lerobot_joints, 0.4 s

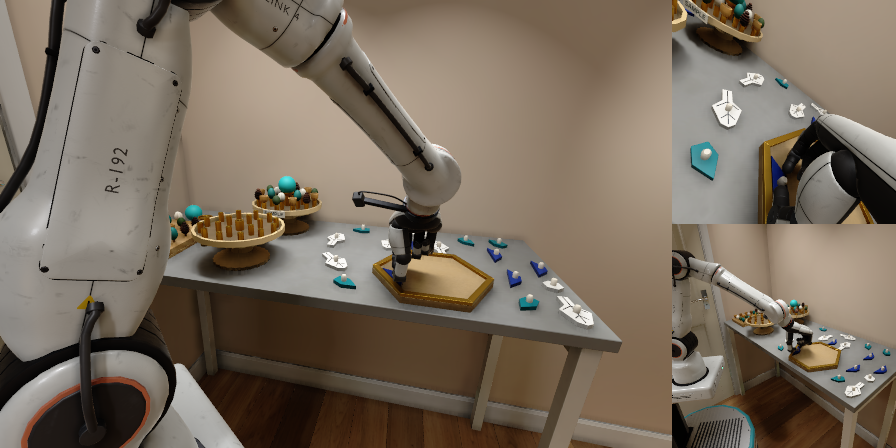R joints 7 10 115 38 41 -89, 617 43 29, 1 3 -100, 81 58 3, 10, tips 24 44 155, 25 87 157, 9 62 100, -14 58 89, -30 57 80. Torso joints 360. Base. Camera 52 -300 361, 68 66 -32, 70 -71 3
{"j1.pos": 7.4, "j2.pos": 10.3, "j3.pos": 114.8, "j4.pos": 38.1, "j5.pos": 40.8, "j6.pos": -89.1, "grip.pos": 7, "thumb_x.pos": 24.0, "thumb_y.pos": 43.8, "thumb_z.pos": 155.0, "index_x.pos": 24.9, "index_y.pos": 87.4, "index_z.pos": 156.9, "middle_x.pos": 9.1, "middle_y.pos": 61.8, "middle_z.pos": 100.0, "ring_x.pos": -14.1, "ring_y.pos": 57.9, "ring_z.pos": 88.9, "little_x.pos": -30.3, "little_y.pos": 56.7, "little_z.pos": 80.2, "t1.pos": 359.6, "forward.pos": 0.0, "left.pos": 0.0, "turn_left.pos": 0.0}

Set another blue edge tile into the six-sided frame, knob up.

{"j1.pos": 8.6, "j2.pos": 8.4, "j3.pos": 108.5, "j4.pos": 28.8, "j5.pos": 45.9, "j6.pos": -78.6, "grip.pos": 5, "thumb_x.pos": 24.0, "thumb_y.pos": 45.1, "thumb_z.pos": 154.8, "index_x.pos": 24.8, "index_y.pos": 86.7, "index_z.pos": 156.9, "middle_x.pos": 9.1, "middle_y.pos": 61.7, "middle_z.pos": 104.2, "ring_x.pos": -14.1, "ring_y.pos": 57.9, "ring_z.pos": 93.2, "little_x.pos": -30.6, "little_y.pos": 56.6, "little_z.pos": 83.2, "t1.pos": 359.6, "forward.pos": 0.0, "left.pos": 0.0, "turn_left.pos": 0.0}
